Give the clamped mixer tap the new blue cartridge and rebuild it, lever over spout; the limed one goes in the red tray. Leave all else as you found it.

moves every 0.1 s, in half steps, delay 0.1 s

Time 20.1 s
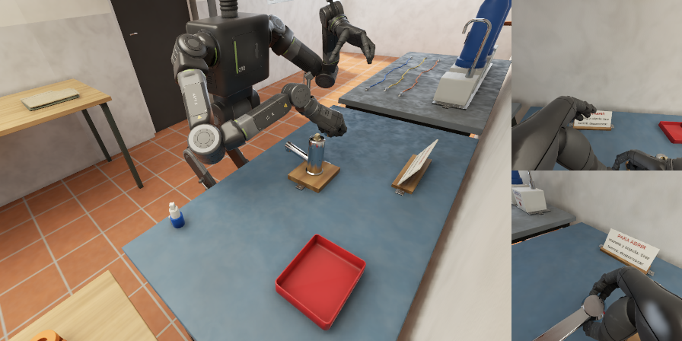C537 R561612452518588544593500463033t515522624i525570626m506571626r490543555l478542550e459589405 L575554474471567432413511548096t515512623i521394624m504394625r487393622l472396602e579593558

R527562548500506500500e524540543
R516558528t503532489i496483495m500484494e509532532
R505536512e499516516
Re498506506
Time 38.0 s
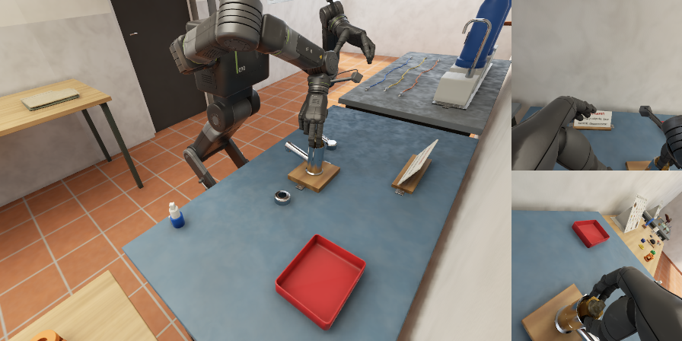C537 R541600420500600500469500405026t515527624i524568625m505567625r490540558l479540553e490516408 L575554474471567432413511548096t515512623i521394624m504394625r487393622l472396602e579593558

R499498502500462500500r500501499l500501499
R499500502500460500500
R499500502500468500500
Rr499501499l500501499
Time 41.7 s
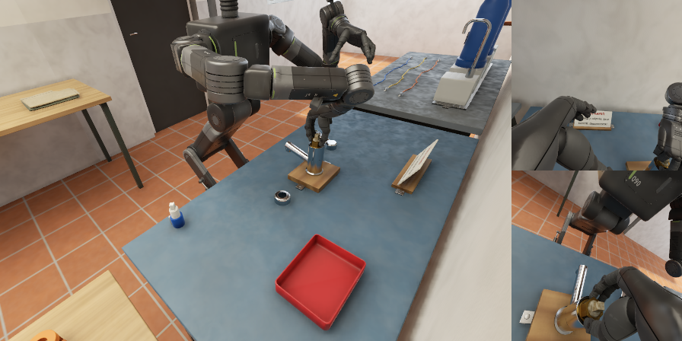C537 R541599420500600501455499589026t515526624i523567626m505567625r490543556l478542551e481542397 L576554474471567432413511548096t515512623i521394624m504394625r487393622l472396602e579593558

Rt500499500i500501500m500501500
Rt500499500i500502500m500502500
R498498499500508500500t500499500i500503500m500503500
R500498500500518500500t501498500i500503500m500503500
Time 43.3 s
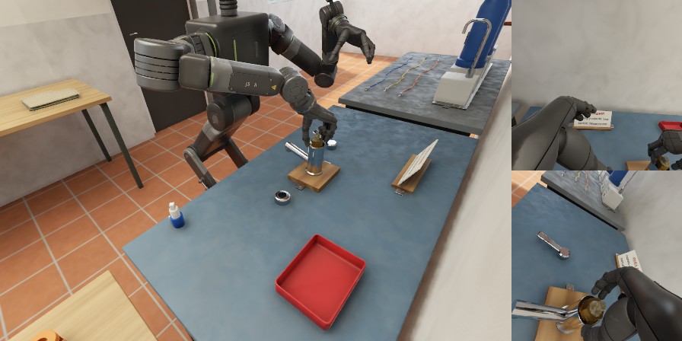C537 R541600420500600500593500537048t515515624i523578626m506578625r490540566l478540559e448530389 L575554474471567432413511548096t515512623i521394624m504394625r487393622l472396602e578593559

R499500502502568501500l500499501e499510497 Le506502495
R499500502500574500500
R501500498500578500500
R504494499498588499500
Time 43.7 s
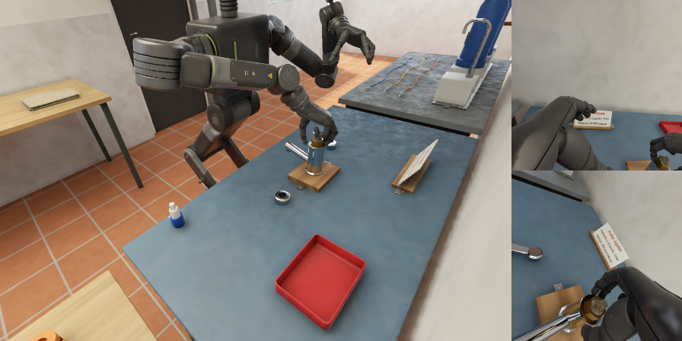C537 R540600420499600500599501489048t515515624i523578626m506578625r490540566l478539559e447530389 L575554474471567432413511548096t515512623i521394624m504394625r487393622l472396602e579593558

R502498501500600500500
R501500503500608500500
R500500500500610500500e602504523
R500500500500612500500
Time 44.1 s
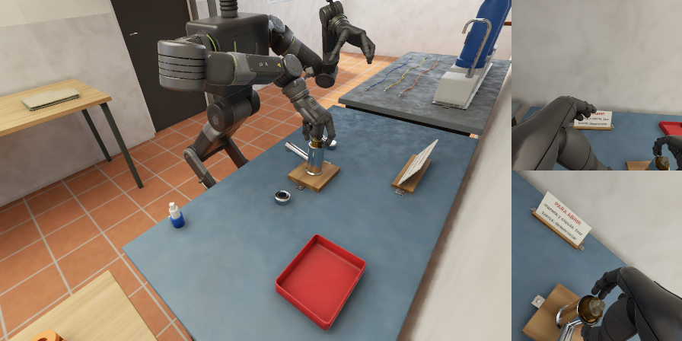C537 R541599420500600501569500428048t515515624i523578626m506578625r490540566l478539560e459531391 L575554474471567432413511548096t515512623i521394624m504394625r487393622l472396602e579593558

R500500500499612502500e602508536
R499502502501614503500e596494542
R499502502501614503500e594464554
R499500502499604502500e576444557
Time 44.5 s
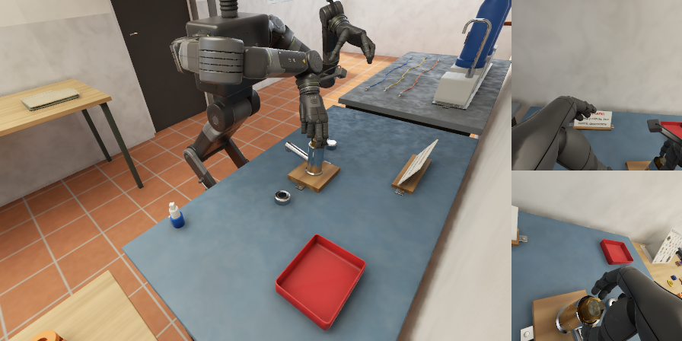C537 R541599419501600501507501400048t515515624i523578626m506578625r490540566l478539560e479532397 L575554474471567432413511548096t515512623i521394624m504394625r487393622l472396602e579593558

R499498502499590502500e561442554
R497496501499560502500e537464537
hold
hold
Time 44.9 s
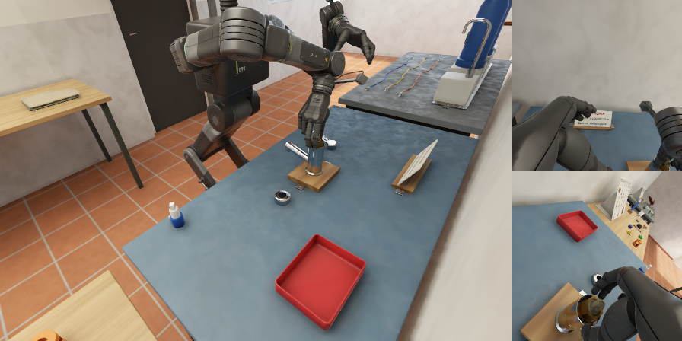C537 R541600420500600500448500415048t515515624i523578626m506578625r490540566l478539560e491522407 L575555474471567432413511548096t515512623i521394624m504394625r487393622l472396602e579593558

hold
hold
R500500500t500504500i500496500m500496500
R500500500501502498500t500510500i500490500m500490500
Rt500512500i500487500m500488500
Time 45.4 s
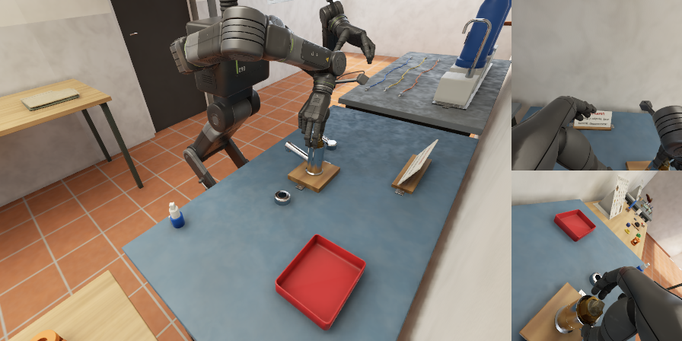C537 R541599420500600500446500416048t515515624i523578626m506578625r490540566l478539560e492522408 L575554474471567432413511548096t515512623i521394624m504394625r487393622l472396602e579593558

R498500499500500500500t500508500i500495500m500492500
R498498499500492500500t501505499i500497499m500498499r500500499l501500499
R499498502500482500500t501513496i499493497m500495497r500500497l501501498
R499498502500458500500t502522492i499488496m499490495l501500497
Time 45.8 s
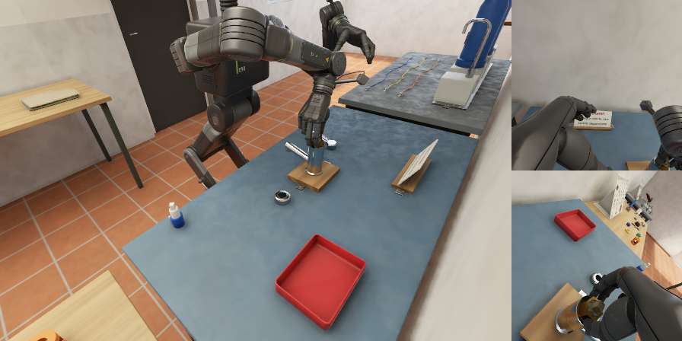C537 R541600420500600500446500416029t515524625i524569626m506569626r490540566l478539560e491522407 L575554474471567432413511548096t515512623i521394624m504394625r487393622l472396602e579593558

R500498500500434500500t501523493r500500497e469480484
R498496499500412500500t501523493i499486497m500488496r500500497l500500498
R498496499500396500500r500500497l501500498e436472470
R500496500500388500500r500500497l501501498
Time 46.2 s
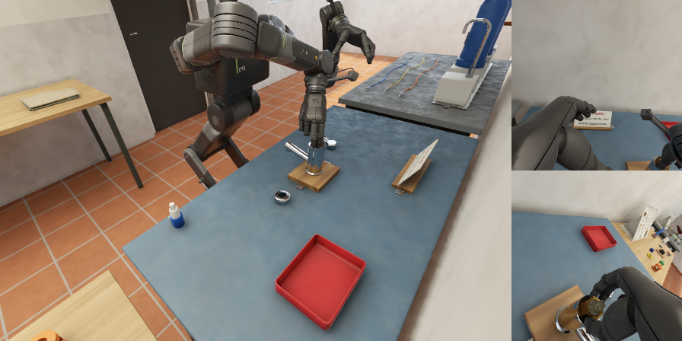C537 R541600420500600500477500403027t515527624i524569625m506568625r490540563l479539557e486519404 L575554474471567432413511548096t515512623i521394624m504394625r487393622l472396602e579593558

R499496502501388498500r500500497l501501498e411488462
R499496502501388498500i498487496l500500498
R499496504500386500500t503523493r500501497l500500498e399500467
R499496504500388500500
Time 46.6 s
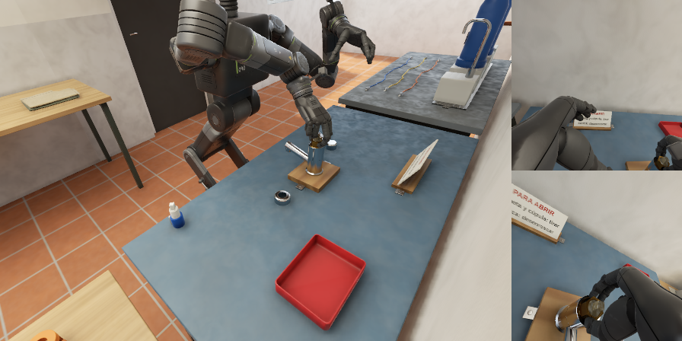C537 R541599419500600500560500420026t514527624i524568625m507568625r490540559l479540554e468517397 L575554474471567432413511548096t515512623i521394624m504394625r487393622l472396602e579593558

R499496504501394498500e423494486
R497496503501414498500m499488496r499501499l500501499
R499496504501434498500e481470509
R499496504502448501500
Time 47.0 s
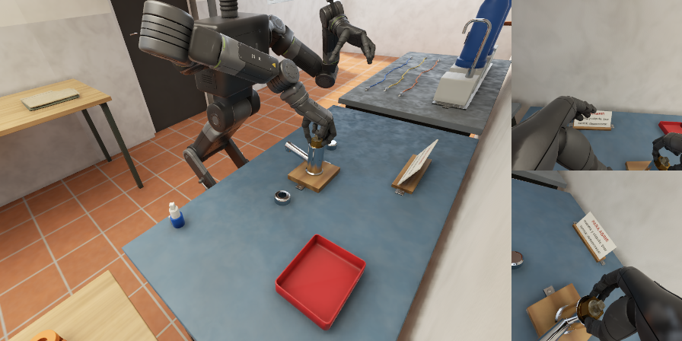C537 R541599419500600499598500480026t515527624i524569625m507568625r490541557l479540552e453516393 L575554474471567432413511548096t515512623i521394624m504394625r487393622l472396602e579593558

R499494504502454501500i498486496r500501499l500501499e503472511
R499494504500454500500e491508495
R499494504500452500500e483544482
R499494504502452501500e479570475
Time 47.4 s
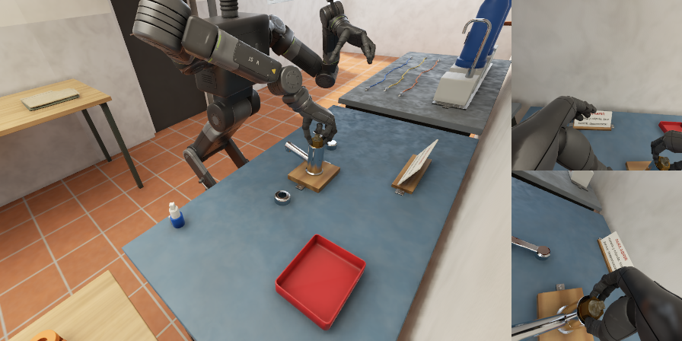C537 R541599419500600499599500515027t514527624i523569625m507568625r490542556l478541551e452512394 L576554474471567432413511548096t515512623i521394624m504394625r487393622l472396602e579593558

R499494504502450501500e482580476
R499494504502450501500e491580481
R499494504502436501500e509592486
R497494503500416500500e528590492
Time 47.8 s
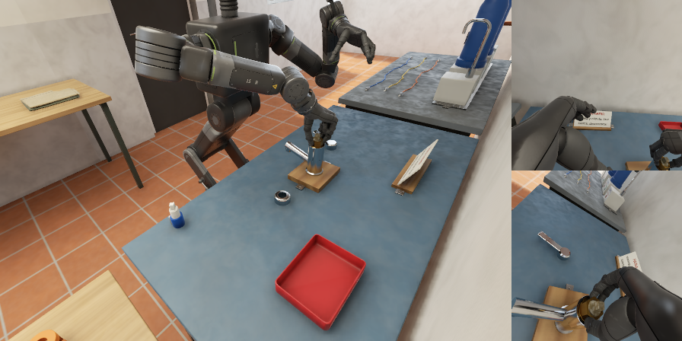C537 R541599419500600499588500548027t515527624i523568625m506568625r490542556l478542551e449527390 L575554474471567432413511548096t515512623i521394624m504394625r487393622l472396602e579593558

R497494503500400500500
R497494503500392500500
R497494503499390502500
R497494503499388502500e602506528
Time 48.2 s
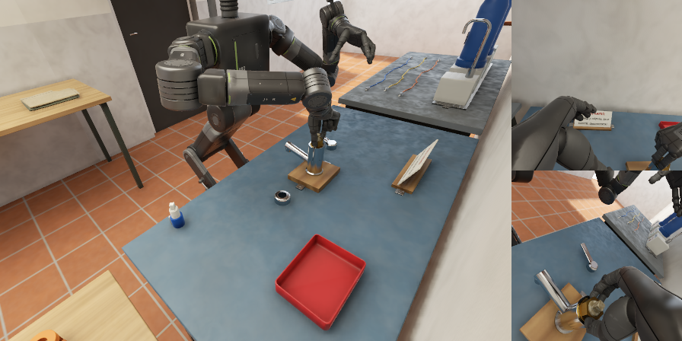C537 R541599419500600500541500591027t514527624i523568625m506568625r490542556l478542551e458542390 L576554474471567432413511548096t515512623i521394624m504394625r487393622l472396602e579593558

R497492503500392500500
R497492503500404500500e582486534
R496492501500434500500e555482525
R496492501497466501500e527484515
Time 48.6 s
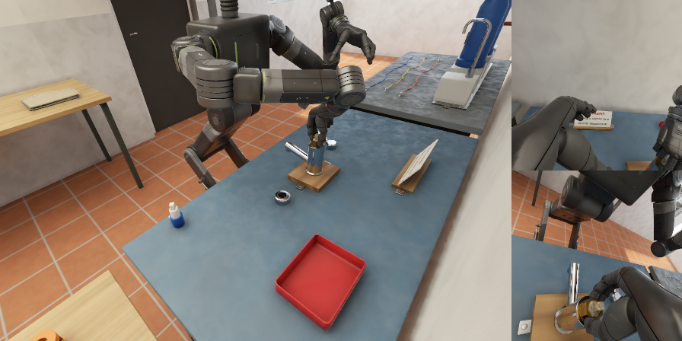C537 R541599420501600501469499595027t515526624i523568625m506567625r490542556l478542551e477543395 L576554474471567432413511548096t515512623i521394624m504394625r487393622l472396602e579593558

hold
hold
Rt502519495i499491498m499492497r500501500
Rt501506499i500497499m500497499
Rt500499500i500501500m500501500r500499500
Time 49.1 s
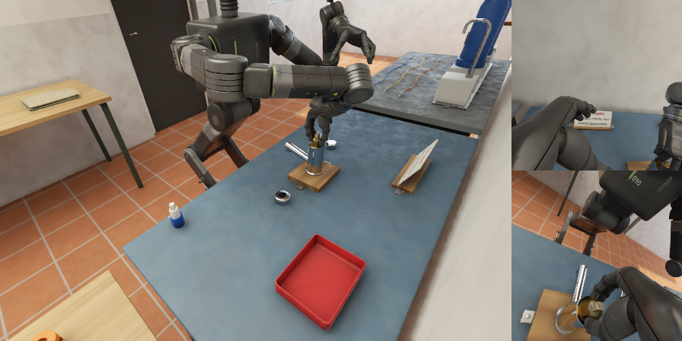C537 R541599420500600500455500589027t515526624i523568625m506567625r490542556l478542551e480541397 L576554474471567432413511548096t515512623i521394624m504394625r487393622l472396602e579593558

R497494501500504500500t500499500i500501500r500499500
R497496501500508500500t500499500i500502500m500502500
R498500499500518500500t500499500i500503500m500503500
R498502499500540500500t500495500i500506500m500506500r500500501l500499501
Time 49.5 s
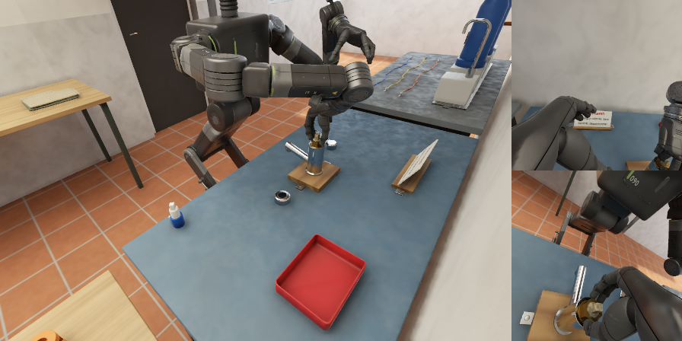C537 R541598420500600501457500590031t514523625i523569625m506569625r490542556l478542551e480541397 L575554474471567432413511548096t515512623i521394624m504394625r487393622l472396602e579593558

R498502499500566500500t501491499i500508500m500508500r500498503
R498500499500590500500t501493500i500506500r500499506l501498505e422496469
R498500499500606500500r500499504l501499504
R497498501500612500500r500500503e403484474
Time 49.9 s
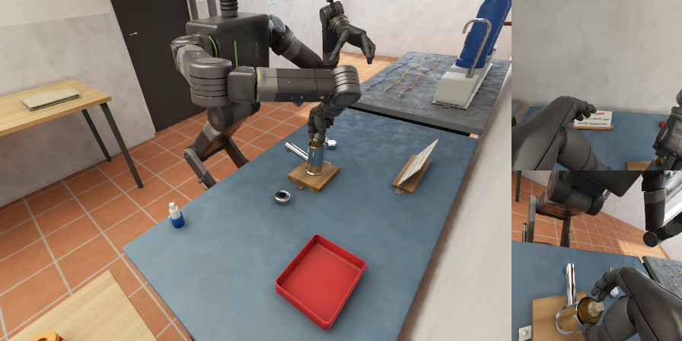C537 R541599419500600500498500600046t515516624i523577625m506576625r490540559l478540553e470541393 L575554474471567432413511548096t515512623i521394624m504394625r487393622l472396602e579593558

R497498501501612498500t500501500r500500502l500500504
R499498502501602498500r500500502e423460491
R499498502501592498500r500500502l500499504
R499498502500582500500r500500502l500500502e467442504 Le498500499
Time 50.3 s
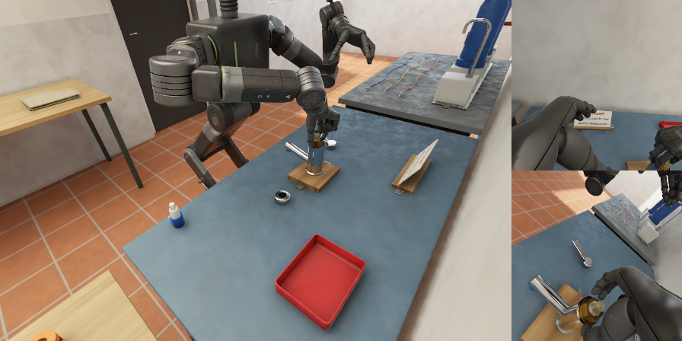C537 R541599419500600500568501574047t515516625i523578625m506578625r490540563l479539558e452537389 L575554474471567432413511548096t515512623i521394624m504394625r487393622l472396602e579593558

R497500501500574500500r500500502
R499498502500566500500r500500502
R499500502502564501500e494494500
R499500502502568501500e495524494
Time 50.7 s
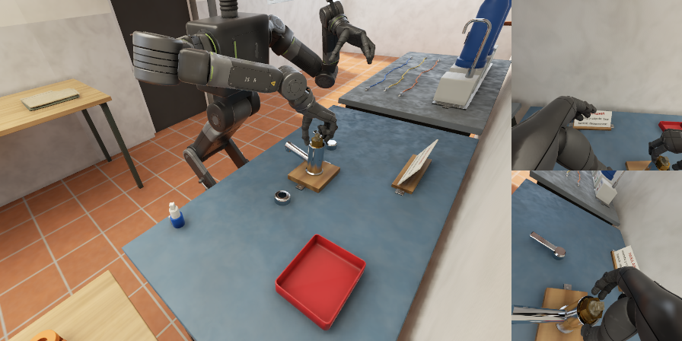C537 R540599420499600499595501530047t515516625i523578625m506578625r490540565l478539560e447526390 L575554474471567432413511548096t515512623i521394624m504394625r487393622l472396602e579593558

R500500500500576500500
R500500500499582497500
R502498501499594497500
R502500501500606500500e579498510
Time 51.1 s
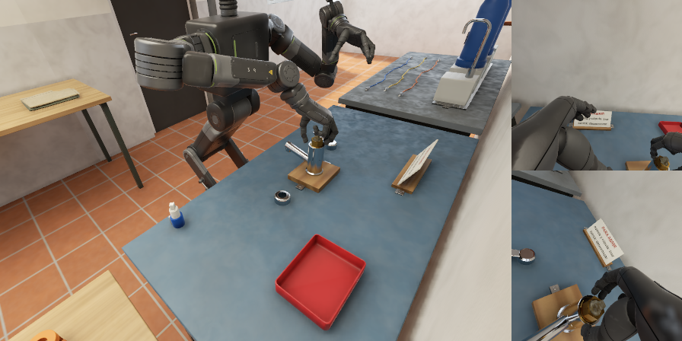C537 R540599420499600500598501480047t515516625i523578625m506578625r490540566l478539560e449530389 L575554474471567432413511548096t515512623i521394624m504394625r487393622l472396602e578593558

R503498499500614500500
R503500499500616500500e609494527
R502498501500616500500
R499500502499614502500
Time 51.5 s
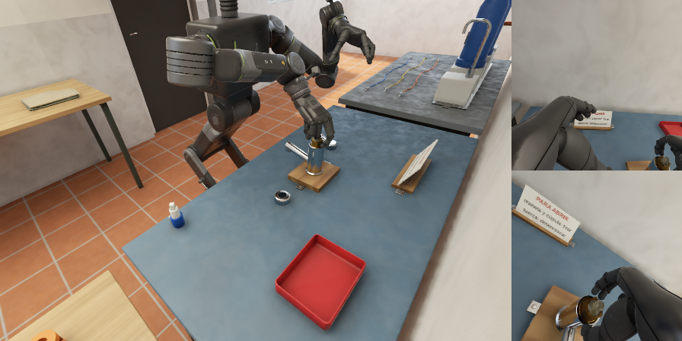C537 R541599419501600501556500417047t515516625i523578625m506578625r490540566l478539560e466530392 L575554474471567432413511548096t515512623i521394624m504394625r487393622l472396602e579593558

R497502501501614504500e596492547
R497502501501612504500e590458555
R500498500499604502500e572442558
R499498502500588500500e551460545
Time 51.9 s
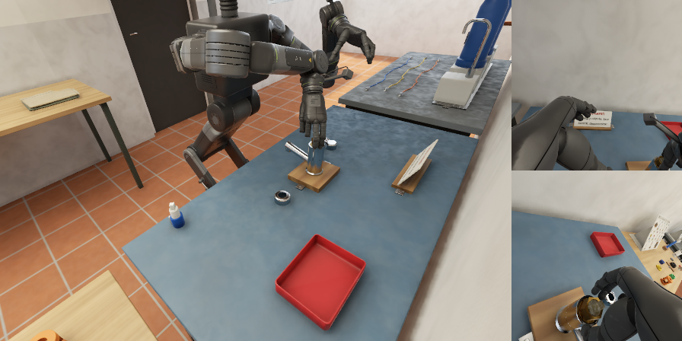C537 R541599419500600501491501400047t515516625i523578625m506578625r490540566l478539560e485528401 L575554474471567432413511548096t515512623i521394624m504394625r487393622l472396602e578593558

R500500500500554500500
R498498499500522500500
hold
hold
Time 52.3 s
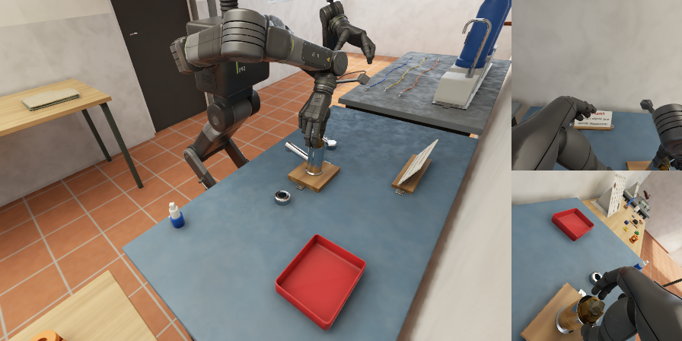C537 R541599420500600500443500418047t515516625i523578625m506578625r490540566l478539560e492523407 L576554474471567432413511548096t515512623i521394624m504394625r487393622l472396602e579593558

hold
Rt500505500i500495500m500495500
Rt500511500i500489500m500489500
Rt500512500i500488500m500488500
R500498500t500502500i500499500m500499500
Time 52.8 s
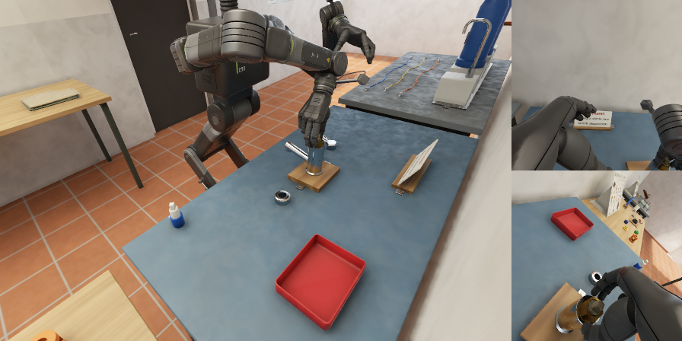C537 R541599420500600500443500418038t515520625i523573626m506573626r490540566l478539560e492523407 L575554474471567432413511548096t515512623i521394624m504394625r487393622l472396602e579593558

R500498500500494500500t500508498i500496499m500496498r500500499l501500498
R499498502500482500500t501518494i499492497m500492496r500500497
R498498499500458500500t502524492i499488496m499488495l501500497e487482496
R498496499500434500500i499488497r500500497
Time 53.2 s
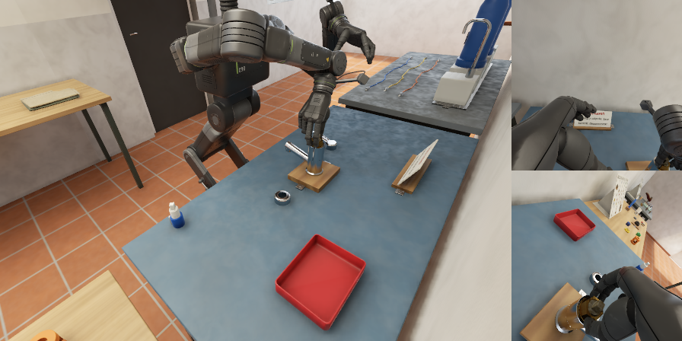C537 R541599420500600500447500415028t516526624i524569625m506569625r490540565l479539558e491523407 L575554474471567432413511548096t515512623i521394624m504394625r487393622l472396602e579593558

R498496499500410500500t502523493i499487497m499488496r500500497l500500497
R498496499500394500500r500500497e437478468
R500496500501390498500t501523493r500500497l500500498
R499496502501388498500r500500497l500501498e411486462
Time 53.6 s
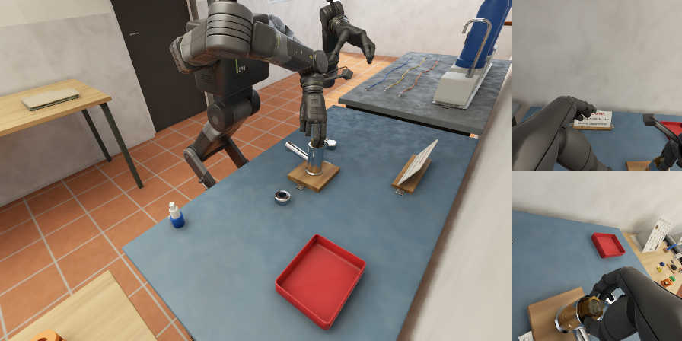C537 R541599419500600500502500400027t516527624i524569625m506568625r490540561l479539555e483518403 L575554474471567432413511548096t515512623i521394624m504394625r487393622l472396602e579593558

R499496502499388497500
R499496502498386499500r500501498l500501498e399498467
R499496504500388500500
R499494504500392500500e415498482
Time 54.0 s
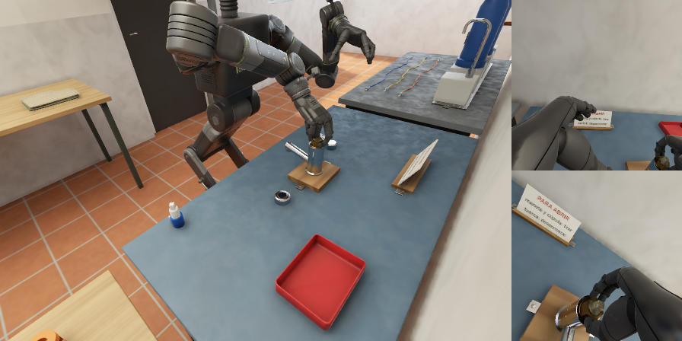C537 R541599419500600500565500424026t515527624i524569625m506568625r491540559l479540553e464517395 L575554474471567432413511548096t515512623i521394624m504394625r487393622l472396602e579593558

R499494504501410498500r499501499l500501498e445488495
R499496504501432498500e477470507
R499496504502446501500
R499494504502450501500r500501499e498478508
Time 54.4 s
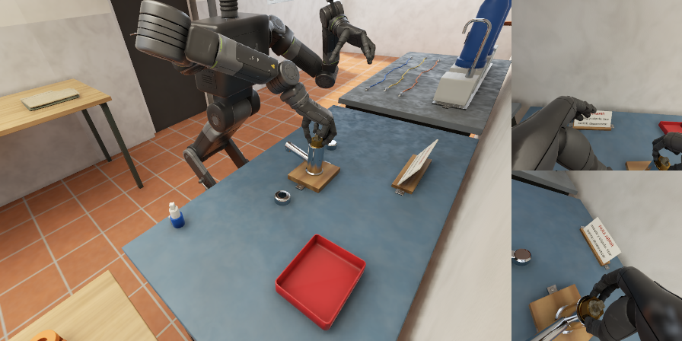C537 R541599419500600499599500484026t515527624i524569625m506568625r490541557l478541552e452515393 L575554474471567432413511548096t515512623i521394624m504394625r487393622l472396602e579593558

R499494502500450500500e489510495
R499494502500450500500e483546482
R499494504500450500500e478568476
R499494504502448501500e482578478
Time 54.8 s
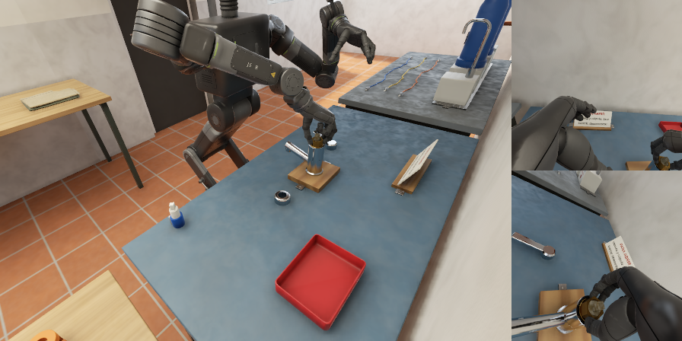C537 R541599419500600499597500523027t515527624i524569625m506568625r490542556l478542551e451516393 L575554474471567432413511548096t515512623i521394624m504394625r487393622l472396602e579593558

R499494504500442500500e493584481 Le504502495
R499494504500426500500e510594487
R497494501500410500500
R497494501500398500500
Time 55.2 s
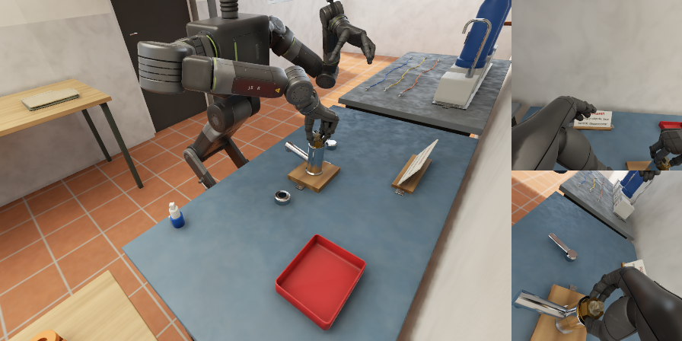C537 R541599419500600499579501561027t514527624i524569625m506568625r490542556l478542551e450534389 L575554474471567432413511548096t515512623i521394624m504394625r487393622l472396602e579593557

R499494504500390500500
R499494504500388500500t504523492i498487496r500501499
R497494503500386500500
R497492503498394499500e590498532
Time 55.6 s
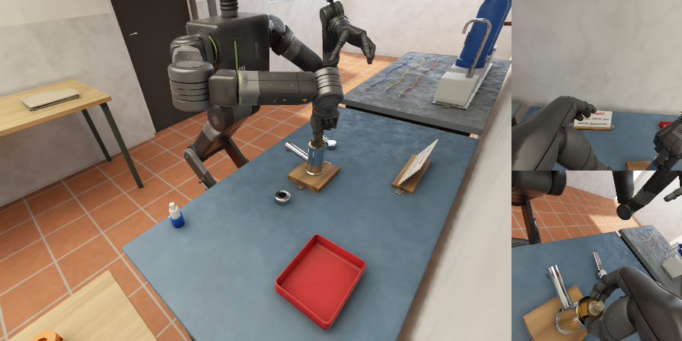C537 R541599419500600500518500598026t514527624i524568625m506568625r490542556l478542551e464543391 L576554474471567432413511548096t515512623i521394624m504394625r487393622l472396602e579593558

R497492503498412499500e580482531
R497492501497444501500e547480523
R496492501497474501500
hold
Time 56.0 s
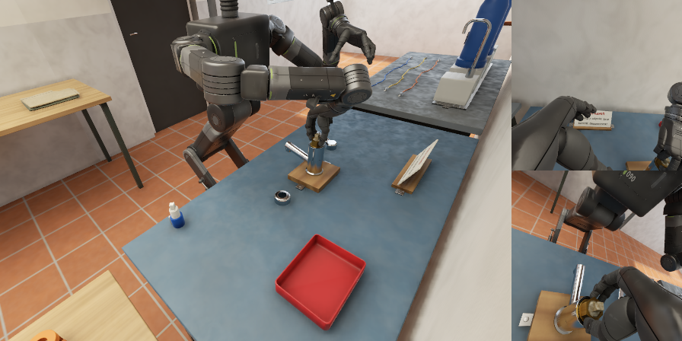C537 R541599420500600501458499591027t516526624i523568625m506567625r490543556l478542551e480542397 L576554474471567432413511548096t515512623i521394624m504394625r487393622l472396602e579593558

hold
hold
Rt501515496i500493498m500494498
Rt500503500i500499500m500499500
Rt500499500i500501500m500501500
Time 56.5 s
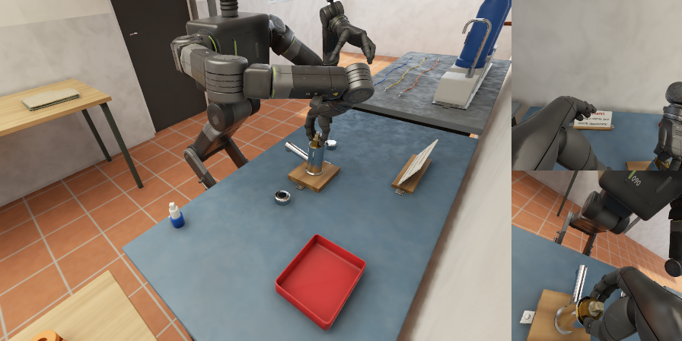C537 R541599420500600500455500590027t515525624i523568625m506567625r490543556l478542551e480542397 L576554474471567432413511548096t515512623i521394624m504394625r487393622l472396602e578593558

R497494501498502499500t500499500i500502500m500502500
R498498499500508500500t500499500i500502500m500502500
R498500499500518500500t500498500i500503500m500503500
R498502499500540500500t500493499i500507500m500507500r500498502l500499502
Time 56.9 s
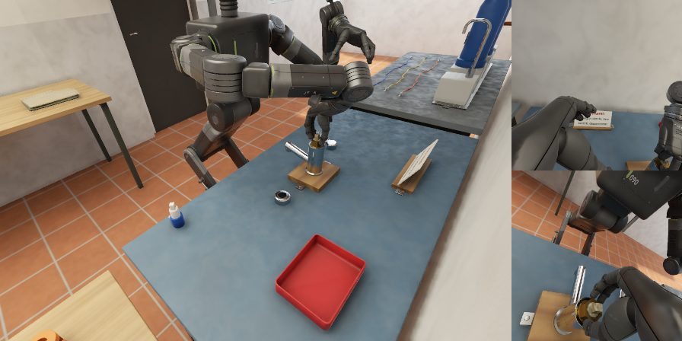C537 R541598420500600500459500591032t515523625i523570625m506569625r490543556l478542551e480541397 L575554474471567432413511548096t515512623i521394624m504394625r487393622l472396602e578593558

R498500499500566500500t500493500i500507500m500508500r500499503l500499503e447500475
R498500499500592500500r500498507l501498506
R498498499500606500500m501503500l501498505e407490469
R497498501500612500500r500499503l500500502
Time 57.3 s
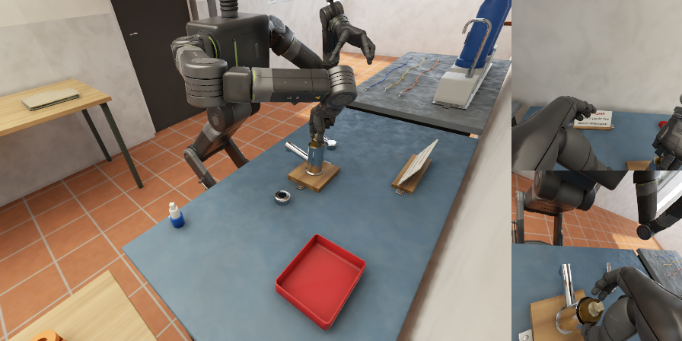C537 R541598419500600500508500600046t515516625i523577625m506577625r490541560l478540555e470542393 L575554474471567432413511548096t515512623i521394624m504394625r487393622l472396602e579593558

R497500501501612498500i501500500r500500502l500500502e405472483
R499500502501604498500r500500502
R499498502501590498500l501499503e446450498
R499500502500582500500r500500502l500500502
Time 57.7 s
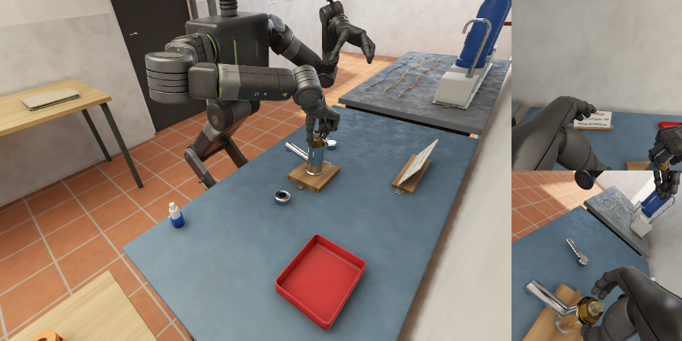C537 R541598419500600500568501573047t515515625i524577625m507578625r490541563l478539557e452536389 L575554474471567432413511548096t515512623i521394624m504394625r487393622l472396602e578593558

R500498500500574500500r500500502l500500502
R497500501500566500500l500500501
R497500503500564500500e495490503
R499500504500570500500e495528494 Le507500498
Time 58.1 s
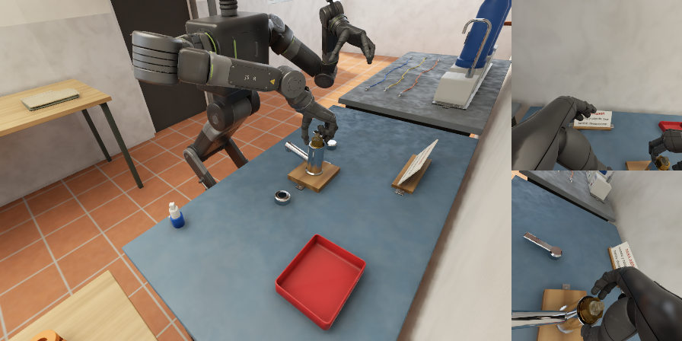C537 R540599420499600500597501524047t515515625i524577625m507578625r490541566l478539560e447527390 L575554474471567432413511548096t515512623i521394624m504394625r487393622l472396602e578593558

R500500500500578500500e504548493 Le501500503
R503492497499584497500
R502502501501594498500
R502500501500606500500
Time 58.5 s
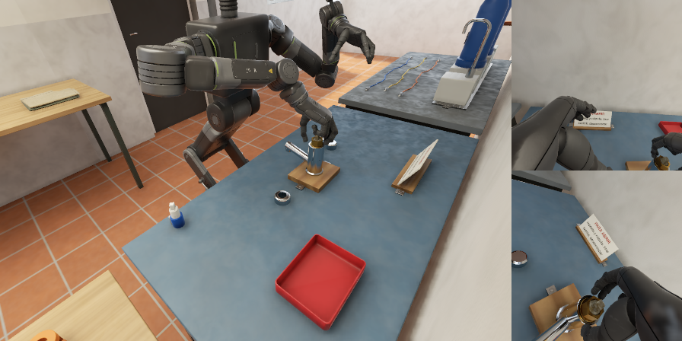C537 R540599420500600500595500469047t515515625i524577625m507578625r490541566l478539560e448533389 L575554474471567432413511548096t515512623i521394624m504394625r487393622l472396602e579593558

R502500501500614500500e601496519
R502500501500618500500
R500502500499614502500
R497504501499614502500e603500540
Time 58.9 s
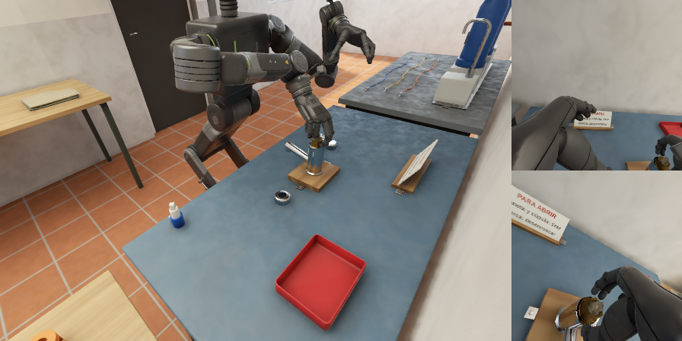C537 R541599420501600501545500411047t515515625i524577625m507578625r490541566l478539560e466533392 L575554474471567432413511548096t515512623i521394624m504394625r487393622l472396602e578593558

R499502502501616503500e601466552
R499500502501614503500e590436559
R500498500499604504500e571432560
R498498499499588502500e554450550
